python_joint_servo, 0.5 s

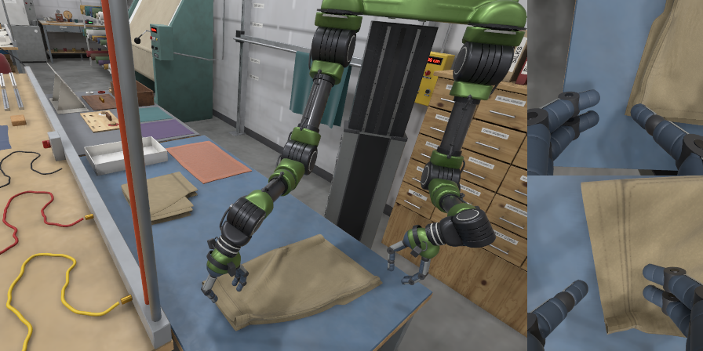R joints 13 23 68 -16 -60 -151, 630 -374 60, -7 5 -100, -78 62 9, 53, tips 0 -36 146, 12 35 146, -12 35 147. L joints -2 1 101 52 -111 72, 452 88 107, 11 -25 -96, -53 -83 16, 30, tips 0 24 145, 12 -23 146, -12 -23 146. Torso joints 730. Base. Camera 1186 -189 737, -86 -17 -47, -24 97 8
right.servo_j([0.234, 0.394, 1.195, -0.286, -1.040, -2.631])
right.gripper.move(0.053)
right.move_thumb(0.000, -0.036, 0.146)
right.move_index(0.012, 0.035, 0.146)
right.move_middle(-0.012, 0.035, 0.147)
left.servo_j([-0.042, 0.009, 1.767, 0.913, -1.929, 1.253])
left.gripper.move(0.030)
left.move_thumb(0.000, 0.024, 0.145)
left.move_index(0.012, -0.023, 0.146)
left.move_middle(-0.012, -0.023, 0.146)
torso.move(0.730)
base.move(0.000, 0.000, 0.000)

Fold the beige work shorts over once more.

right.servo_j([0.237, 0.418, 1.080, -0.283, -0.974, -2.614])
right.gripper.move(0.054)
left.move_index(0.012, -0.024, 0.147)
